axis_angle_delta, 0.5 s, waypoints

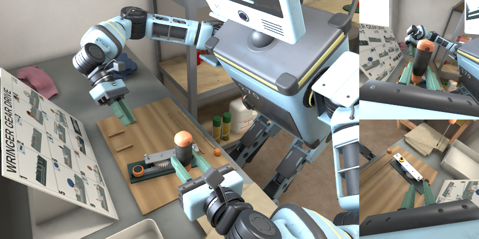R 560 -96 957, -13 71 -69, 74 53 41, 22. L 553 184 1035, -10 -99 -6, -100 10 -1, 31. Base. Camera 766 516 1466, -41 -66 -64, -83 56 -4

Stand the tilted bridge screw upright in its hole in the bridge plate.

right position: 0.0 3.0 -5.2; rotation: 0.34 0.80 -0.50 38.7
left position: 0.0 0.0 0.0; gripper: 2.2
base: 0.0 0.0 0.0
